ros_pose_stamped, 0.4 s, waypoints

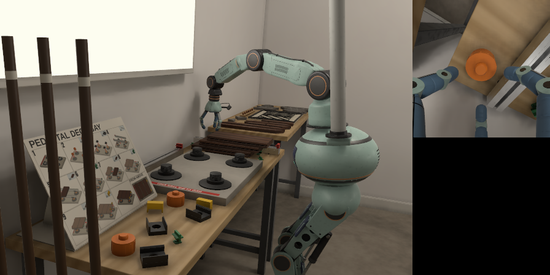R 579 -361 89, 4 -3 -100, 2 100 -3, 71, tips 0 -44 147, 38 22 146, -38 22 146. Base. Camera -94 1638 499, 32 -92 -22, -94 -34 5
pose: {position: {x: 0.5787, y: -0.3609, z: 0.0887}, orientation: {x: 0.012, y: 1.000, z: -0.017, w: 0.020}}
gripper: {position: 0.0714}
thumb: {thumb_x: 0.0000, thumb_y: -0.0439, thumb_z: 0.1467}
index: {index_x: 0.0377, index_y: 0.0218, index_z: 0.1464}
middle: {middle_x: -0.0377, middle_y: 0.0218, middle_z: 0.1464}
base: {forward: 0.0000, left: 0.0000, turn_left: 0.000}

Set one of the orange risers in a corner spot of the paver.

pose: {position: {x: 0.5742, y: -0.3671, z: 0.0250}, orientation: {x: 0.012, y: 1.000, z: -0.017, w: 0.021}}
gripper: {position: 0.0716}
thumb: {thumb_x: 0.0000, thumb_y: -0.0439, thumb_z: 0.1470}
index: {index_x: 0.0377, index_y: 0.0224, index_z: 0.1464}
middle: {middle_x: -0.0377, middle_y: 0.0224, middle_z: 0.1464}
base: {forward: -0.0001, left: 0.0002, turn_left: 0.000}
